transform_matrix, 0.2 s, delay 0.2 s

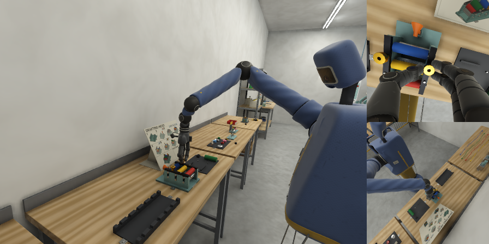R 762 31 981, 0 0 -100, 33 -94 0, 15, tips 0 -20 176, 15 18 178, -15 18 177. Base. Camera 125 909 1455, 58 -79 -21, -80 -60 5
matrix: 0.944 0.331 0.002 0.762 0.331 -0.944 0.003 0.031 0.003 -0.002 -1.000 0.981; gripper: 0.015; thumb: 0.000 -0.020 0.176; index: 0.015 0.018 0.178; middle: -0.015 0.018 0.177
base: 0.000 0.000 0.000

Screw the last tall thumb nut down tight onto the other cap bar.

matrix: 0.874 -0.485 -0.002 0.764 -0.485 -0.874 0.000 0.032 -0.002 0.002 -1.000 0.981; gripper: 0.000; thumb: 0.000 0.003 0.166; index: 0.015 -0.002 0.171; middle: -0.015 -0.001 0.171
base: 0.000 0.000 -0.001
